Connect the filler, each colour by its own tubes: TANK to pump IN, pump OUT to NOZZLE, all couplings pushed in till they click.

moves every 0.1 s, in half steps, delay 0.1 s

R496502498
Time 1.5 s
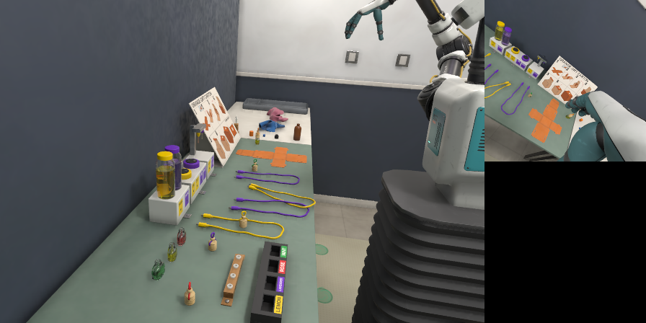C521 R615500592500600500402500519096t515488623i521606624m504606625r487607622l472604602e691510571

E491505
E471515
E452525
E450526
hold
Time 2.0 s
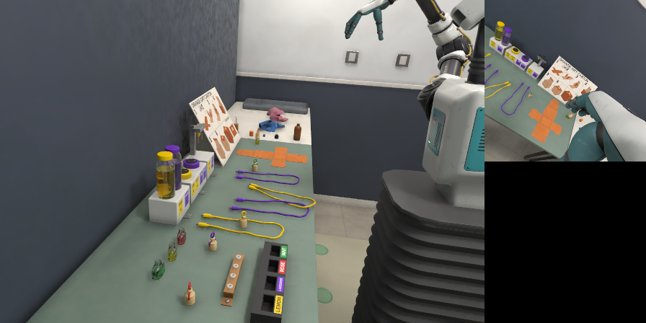C521 R615500592499600500402499519096t515488623i521606624m504606625r487607622l472604602e691510571

hold
hold
hold
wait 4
R492504500
R482508504497498503500
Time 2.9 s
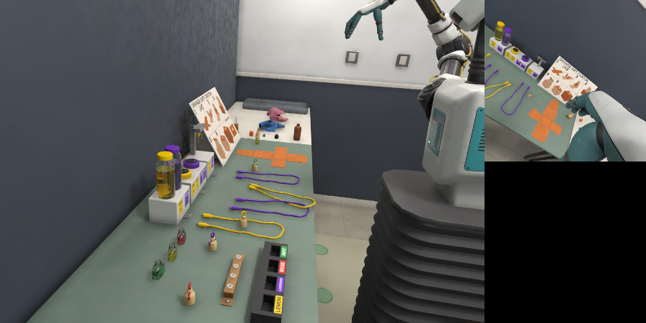C521 R615500592499600500402499519096t515488623i521606624m504606625r487607622l472604602e691510571

R467514513494496506500
R452520523490496507500
R439528527487494510500
R426538531483494511500
R417548535480494514500
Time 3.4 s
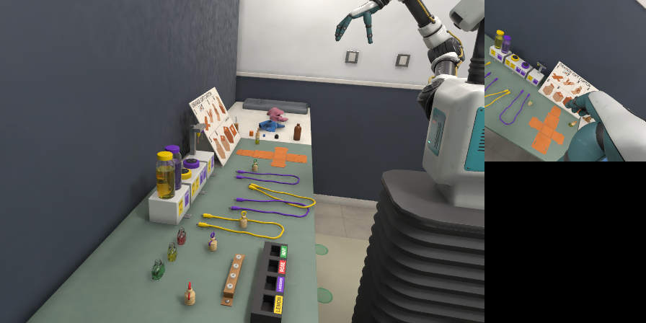C521 R606504596494600493401495515096t515488623i521606624m504606625r487607622l472604602e685514576

R408560538477496514500
R402572541476498516500
R401586539475500514500e433566532
R401600537473502513500e433568527
R404610534472504511500e438574520
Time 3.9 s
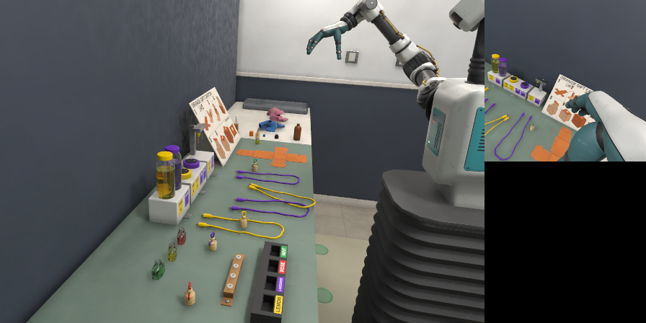C521 R581521607482594471402486514096t515488623i521606624m504606625r487607622l472604602e668528586

R407622531472506511500
R414628524472508508500
R424636517473510504500
R435634508476512504500
R446632503479512501500
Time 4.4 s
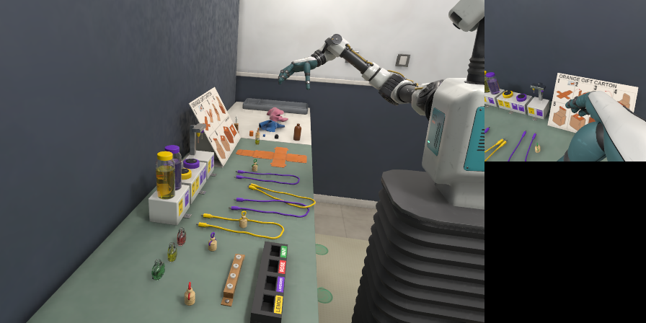C521 R556553614473581448404483524096t515488623i521606624m504606625r487607622l472604602e652550589

R458620500480510500500
R465608496483510500500
R475592491487508499500
R484570490492506497500
R490546493496504499500
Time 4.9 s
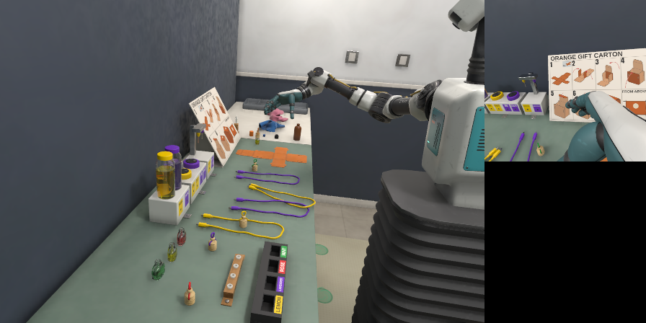C521 R545584614467570437407488535096t515488623i521606624m504606625r487607622l472604602e645567585

R496524496
R499508496500502500500
hold
R501500499500500500500
R501500499
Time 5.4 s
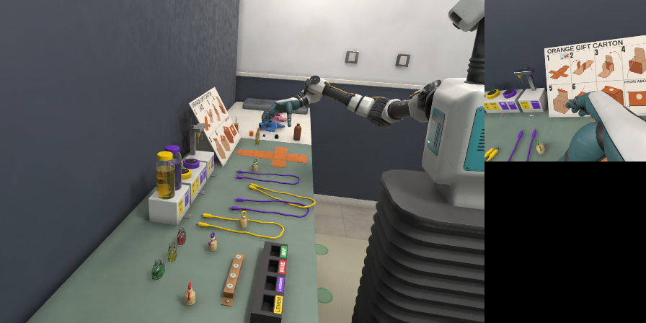C521 R543591613466569436408490538096t515488623i521606624m504606625r487607622l472604602e644570584

B500502501
B498508504
B496517508
B494528513
B492537518
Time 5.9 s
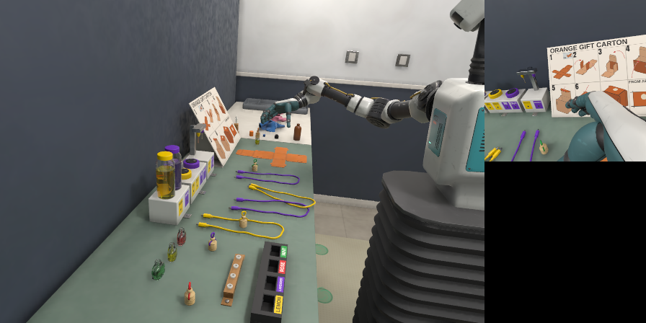C521 R542591609467569435407490536096t515488623i521606624m504606625r487607622l472604602e642570580

B489546522
B488551525
B487557527
B486560529
B485562530
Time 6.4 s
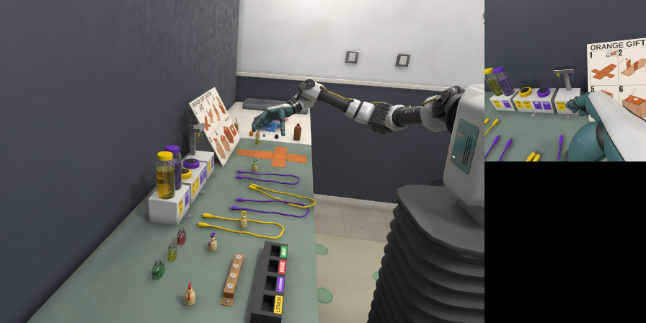C521 R531590572473569433405490528096t515488623i521606624m504606625r487607622l472604602e634570553

B485561530
B485559529
B487555527
B488550524
B490543521
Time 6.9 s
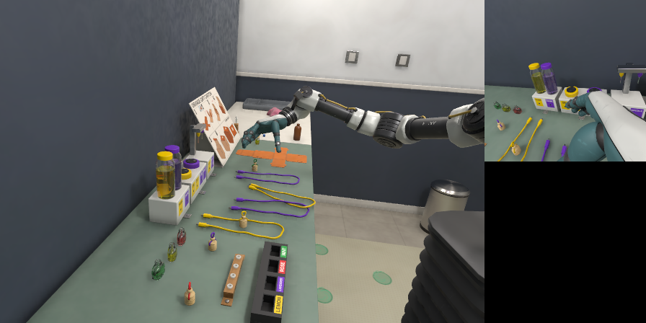C521 R522590523480569430402490517096t515488623i521606624m504606625r487607622l472604602e626570516

B492536517
B494527513
B494516510
B496507505
hold
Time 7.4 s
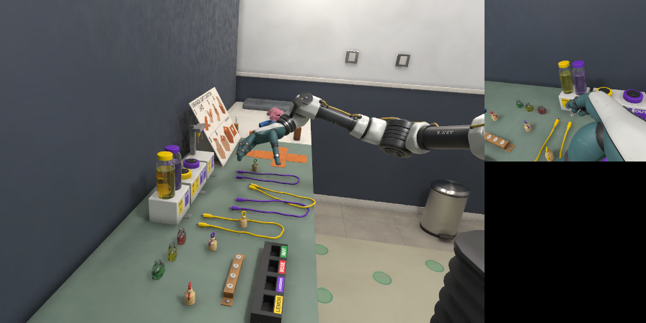C521 R519591498484569429401490512096t515488623i521606624m504606625r487607622l472604602e623570497

hold
hold
hold
hold
hold
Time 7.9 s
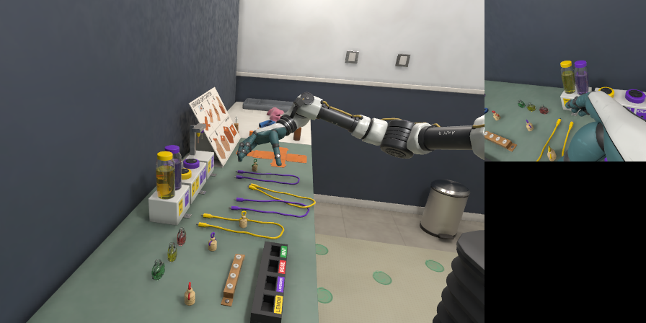C521 R519590498485569429401490511096t515488623i521606624m504606625r487607622l472604602e624570496

hold
R499518498500502500500
R494538497
R491554496501504497500
R489558497501504497500
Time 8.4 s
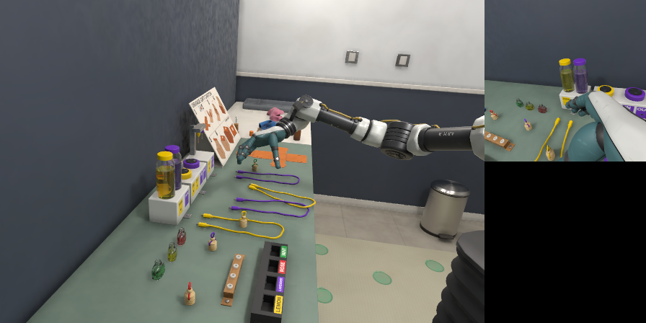C521 R519594498484569429401490512096t515488623i521606624m504606625r487607622l472604602e623572495

R492552498501504497500
R495538498
R499520498502502499500
hold
hold
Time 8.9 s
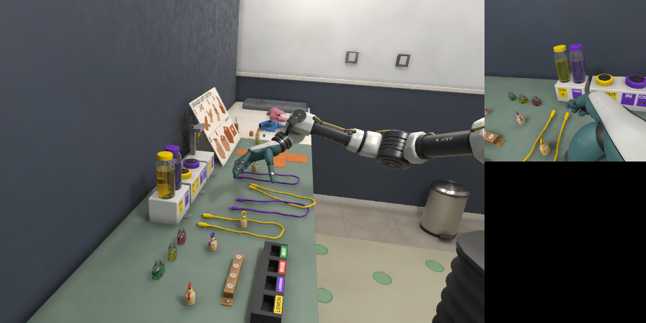C521 R516606498483569430402492515096t515488623i521606624m504606625r487607622l472604602e620577492

hold
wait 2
R503500496
hold
R503500496
hold
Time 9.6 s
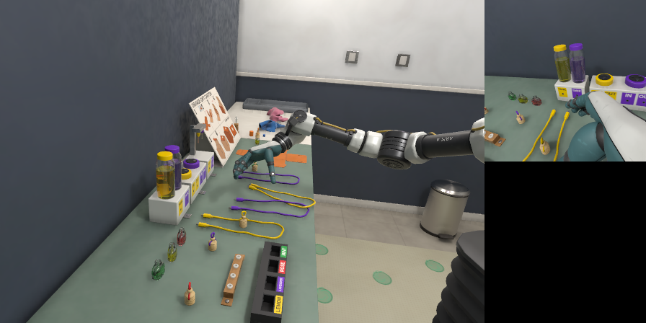C521 R517606497483570430402492515096t515488623i521606624m504606625r487607622l472604602e621577492

hold
hold
B500502500
B501504500
B501504500
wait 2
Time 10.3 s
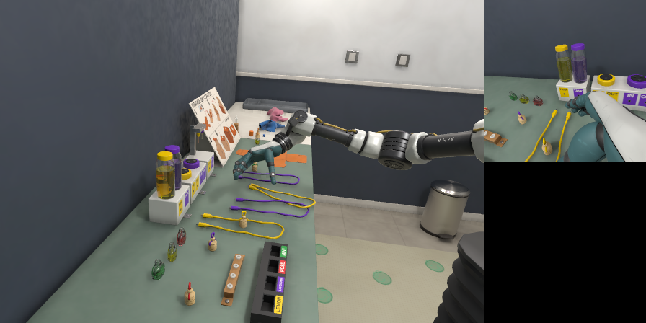C521 R516605496483570430402492515096t515488623i521606624m504606625r487607622l472604602e621577491

hold
hold
hold
hold
hold
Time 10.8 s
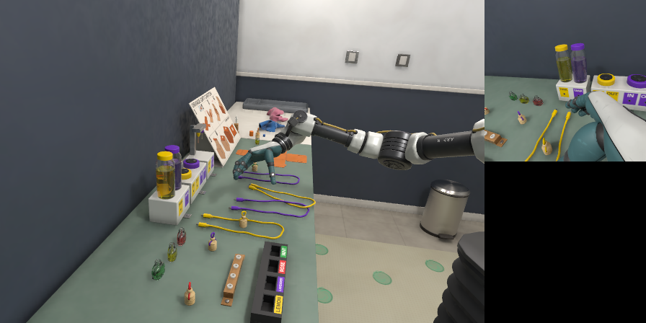C521 R516606496483570430402492515096t515488623i521606624m504606625r487607622l472604602e620577491

hold
Ri499500500m500496500
Ri497500500m500476497r500484501l500495502
Ri496500500m501450480r500456492l502471507
Ri495500500m502446456r502439465l506443491
Rm502467457r503454448l507443463
Rm501489475r502480459l505468453
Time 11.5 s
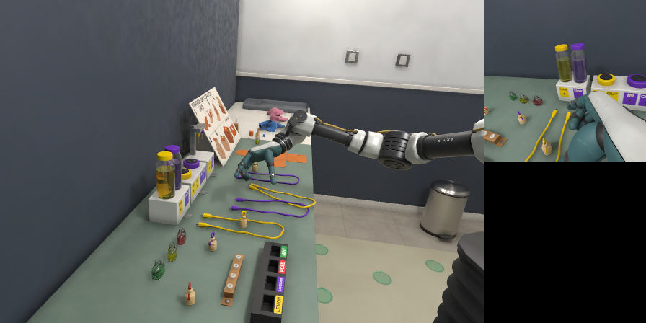C521 R516606496483570430402492515077t515488623i517605624m505555603r488559610l474570608e621577491

Rl501494470
Rm500499495r500500496l500502489
Rr500500498l500501497
Rt500502501i500496501r500501496l500500497
R493514499501502497500t500512502i500483502
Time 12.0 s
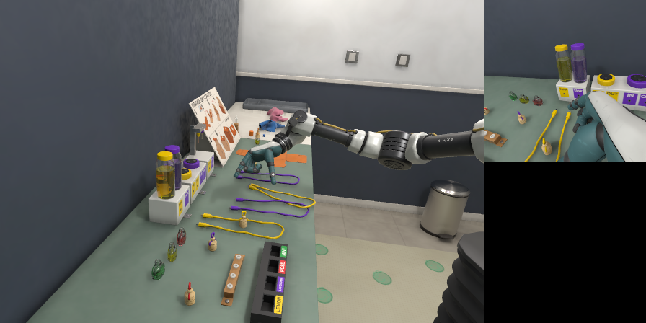C521 R516606496483570430402492515072t515488623i515605624m506544575r490540569l479539561e621577491

R479536500500502491500t500512501i500483501
R474546499499502489500t500513500i500487500
R473542497501504490500i500489500
R485528497501502493500t500503498i500488500
Rt500504498i500495500
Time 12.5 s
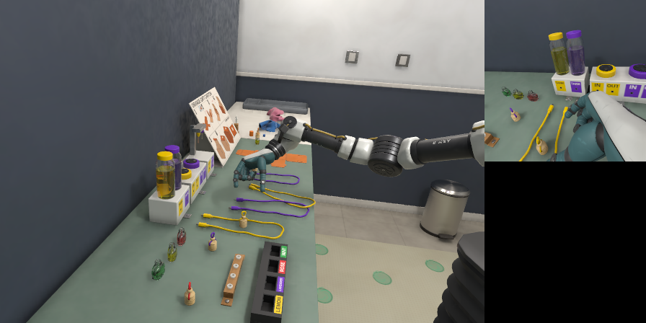C521 R511614496487570430402499518045t515504626i515585625m506544574r490540566l478539559e610580484

Rt500511500i500495500
Rt500513500
R502500499t500508500i501491499
Rt501522496i503475494m500500497r500500498l501500498
Rt499500500i500501500m500500501r500500501l501500500
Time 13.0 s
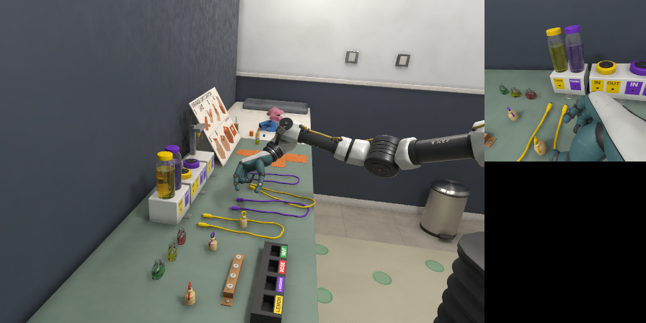C521 R511615496488570430402500518028t515516624i515574625m506543574r490540566l478539559e608579482

R500508484504500500500t500498501m500500501r500500501l500500501
R498522464508500498500r500500501
R498534448509502500500
R497538442511502499500
R498540448509500500500
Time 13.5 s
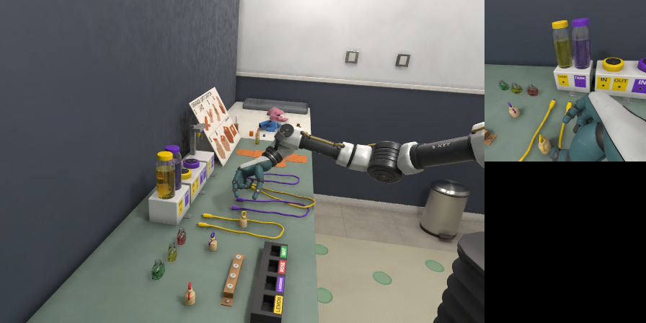C521 R510620490488574433402500518025t515519625i515575625m506543574r490540566l478539560e611584481

R498536460506500499500
R500534475
R500534484
R499534489
R499534489
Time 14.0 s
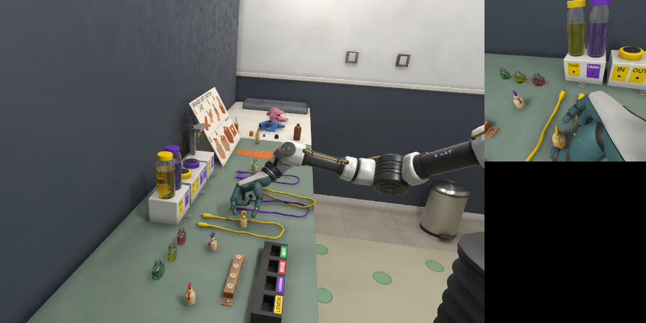C521 R509629481488577437402500518025t515519625i515575625m506543574r490540566l478539560e614592477

R501522493
R502510495
hold
Rt500504500i500498500
Rt500507500i500496500
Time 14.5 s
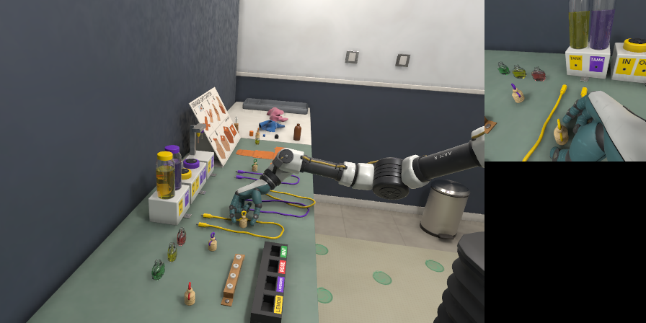C521 R509634480488577437402500518025t515519625i515575625m506543574r490540566l478539560e613593475

hold
Rt500506500i500496500
Rt500505500i500496500
Rt499505500i499496500
Rt499505500i499496500
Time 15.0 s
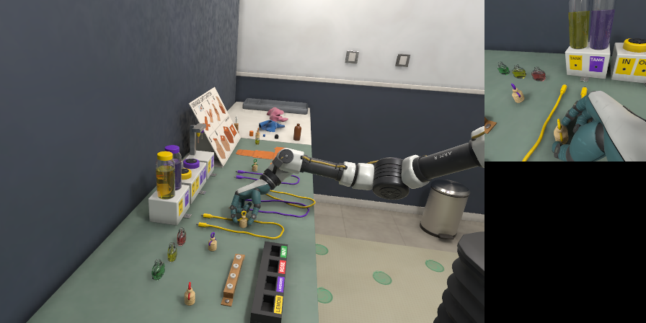C521 R509634480488577437402500518014t515527625i516570625m506543574r490540566l478539560e613593475

Rt500505500i500496500
Rt500505500i500495500
Rt500502499i500498499
Rt501508497i501492498m500500498r500500498l501500499
Rt501515495i502486496m500500497r500500497l501500497
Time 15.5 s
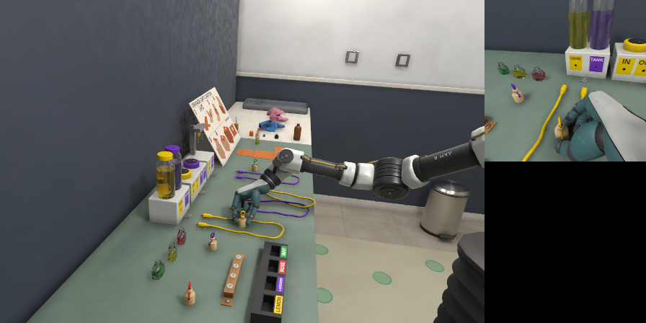C521 R509634480488577437402500518008t515532625i515566626m506543574r490540566l478539560e613593475

Rt502517494i503483495m500500497r500500497
Rm500500497r500500497l501500497
Rm500500497r500500497
Rm500500497r500500497l500500498
Rm500500497r500500497l500500498
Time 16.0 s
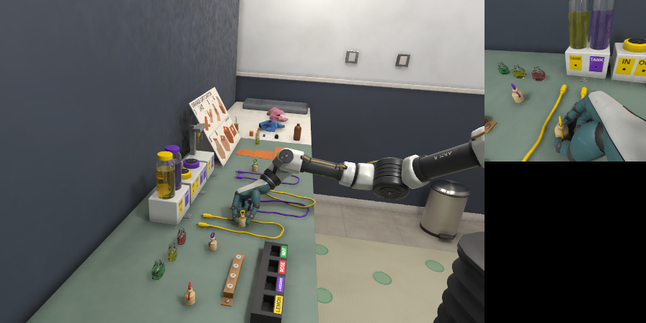C521 R509634480488577437402500518006t515534624i516565625m506544570r490540562l479539556e613593475

hold
R502486499m500500497r500501497l500501498
R502468499
R502458499m500500497l500501498
R503456496
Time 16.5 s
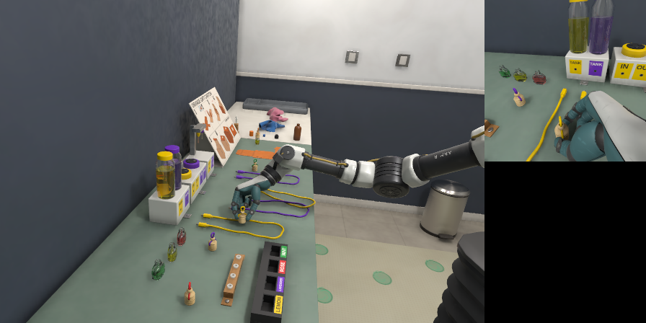C521 R509630480488577437402500518006t515534624i516565625m506544565r490541558l478540553e613592476

R503454496m500501498r500501499l500501499
R501456497
R502468499
Rr499501499
hold
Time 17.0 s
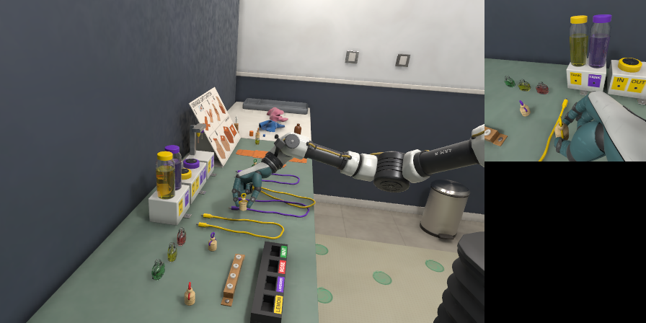C521 R509620480488577437402500518006t515534624i516565625m506545563r490542557l478541551e615590479

hold
R492500474500504500500
R481500451500510500500
R475500436500514500500
R475500431501514502500
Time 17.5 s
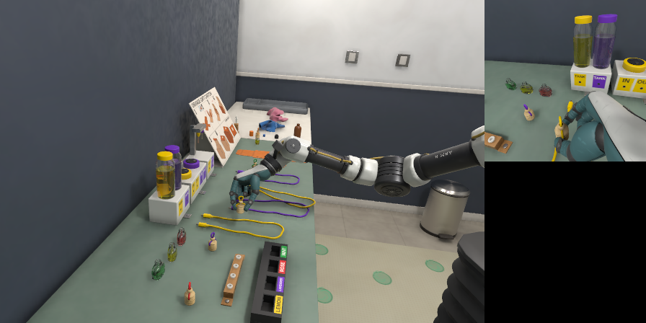C521 R506620473486577438403500523006t515534624i516565625m506545563r490542556l478541551e615592477

R474502430501514502500
R475502431500514500500
R473500432500514500500
R475500431500516500500
R475500431500516500500
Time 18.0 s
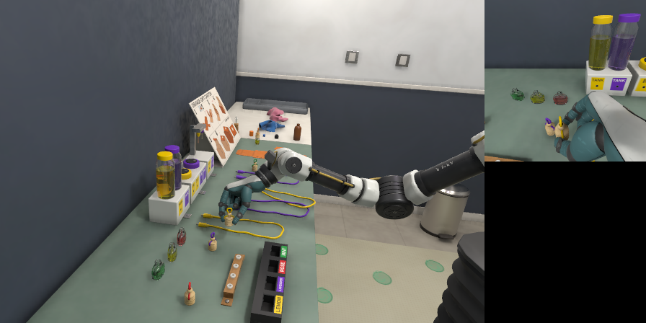C521 R498620455477577440407500536006t515534624i516565625m506545563r490542556l478541551e611602463

R474500430501514502500
R475500431500514500500
R475502431500514500500
R473500432500514500500
R475502431500514500500
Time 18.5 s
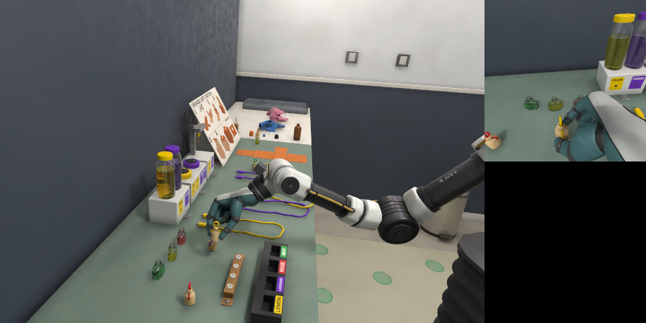C521 R491620437469577444412500548006t515534624i516565625m506545563r490542556l478541551e605608443

R474500430501516502500
R475502431503516501500
R476500433500514500500
R477504439500512500500
R485512458500508500500
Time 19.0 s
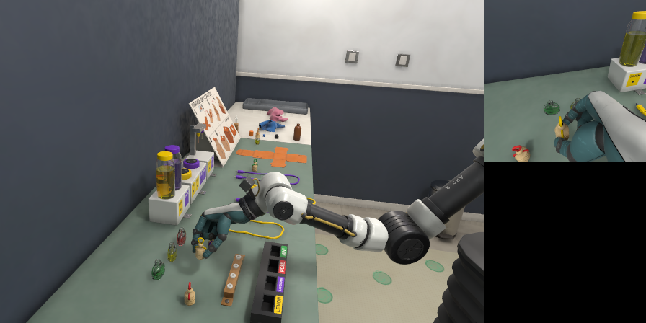C521 R483620419462577448420500560006t515534624i516565625m506545563r490542556l478541551e599607422

R493520476500504500500
R500526491
R501528497501502502500
R502528499t503515495r500501500
R502528499500500500500
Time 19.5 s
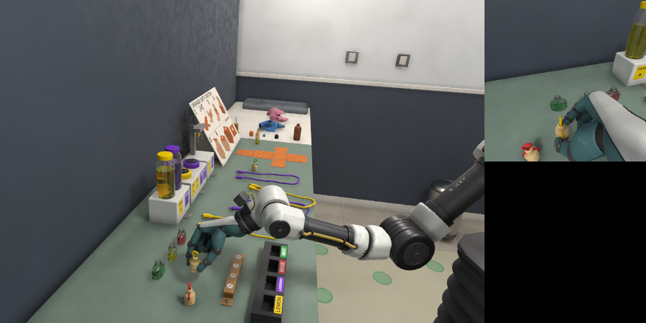C521 R481626415460577450422499562006t515534624i516565625m506545563r490542556l478541551e599606416

R502528499
R503528501
R503526501
R502524499t500512496i501487496
R501516497t500504499i500496499
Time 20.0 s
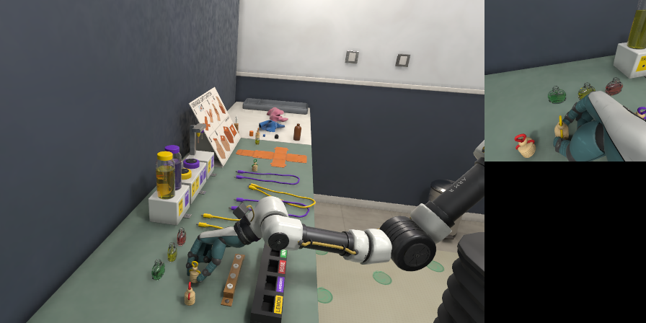C521 R481633415460577450422500562006t517533624i516565625m506545563r490543556l478541551e600607417

Rt500499500i500501500
Rt500497500i501503500
Rt500495500i501505500
Rt499491500i500506500m500499505r500499502l500499501
Ri499503500m500498507r500498506l501498505
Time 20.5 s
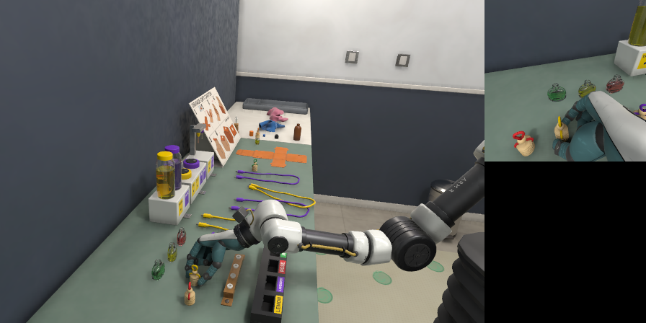C521 R481635415460577450422500562013t516529624i516570625m506545563r490543556l478541551e600607417

Ri499500500m500498507r500499504l500499504
Rm500500506
Rm500501504r500500502l500500502
Rm500500502
Rm500501502r500500502
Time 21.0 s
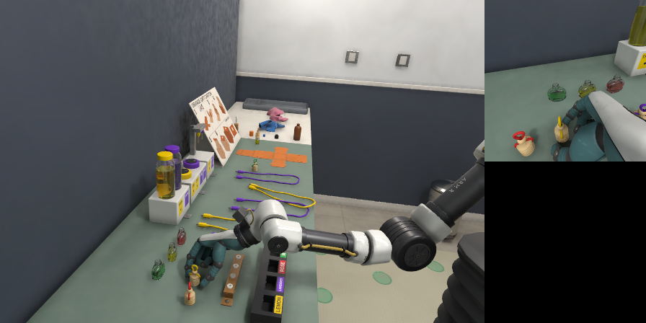C521 R481634415460577450422500562020t515523624i515571625m506543573r490541562l478540556e600607417

Rr500500502l501500502
R504498500r500500502
R505484502r500500502
R506470503l500500501
R507456505r500499501
R508454507
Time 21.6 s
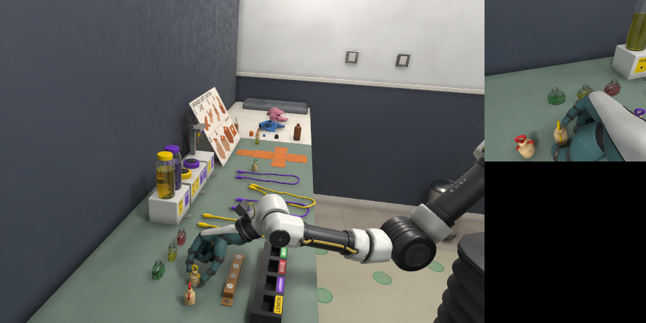C521 R482630416460577450422500562020t515522624i515571625m506544574r490541565l478540559e600608417

R508460507r500499501
R507470505
R504484503
hold
R501500497
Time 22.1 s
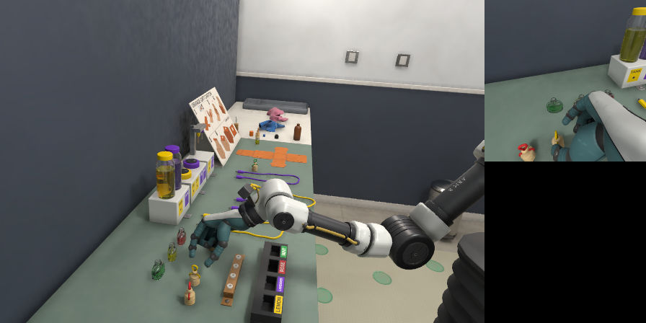C521 R483622418460577450422500562020t515522624i515571625m506544574r490540566l478540559e600607418

hold
R504498500
R517490509496506505500
R530482520493512508500
R543472531491518512500
R548466537487522514500
